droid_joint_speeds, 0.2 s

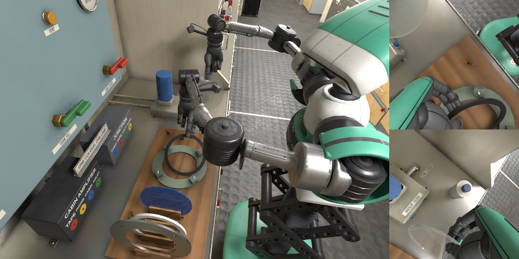R joints 108 70 -85 104 -83 105 -58, 456 -295 208, -4 59 -81, 4 -80 -59, 0, tips 16 39 124, 23 54 125, 6 53 124, -10 43 56, -22 42 51. L joints 97 1 -91 67 88 -99 -21, 472 -23 105, -5 73 -68, -3 68 73, 12, tips 15 -33 124, 24 -61 125, 6 -60 125, -10 -40 66, -22 -39 60. Torso joints 257. Base. Camera 325 604 722, 14 -72 -68, -97 -23 4

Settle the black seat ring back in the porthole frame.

[0.00, 0.00, 0.00, 0.00, 0.00, 0.00, 0.00, 1.00, 0.000, 0.000, 0.000, 0.000, 0.000, 0.000, 0.000, 0.000, 0.000, 0.000, 0.000, 0.000, 0.000, 0.000, 0.000, 0.00, 0.00, 0.00, 0.00, 0.00, 0.00, 0.00, 0.94, 0.000, -0.011, 0.000, 0.000, 0.022, 0.000, 0.000, 0.016, 0.002, 0.000, 0.000, 0.000, 0.000, 0.000, 0.000, 0.000, 0.000, 0.000, 0.00]
